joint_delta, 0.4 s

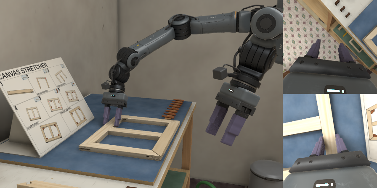R joints 87 44 -120 58 -35 27 -111, 660 -373 32, 30 35 -88, 76 -65 0, 38. L joints 92 44 -92 103 -73 -18 -39, 579 210 179, 42 -4 -91, -10 -100 0, 60. Torso joints 455. Base. Camera 1053 799 460, -40 -89 -24, -91 41 1

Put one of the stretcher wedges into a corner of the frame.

R500500500500500500500522 B500500500
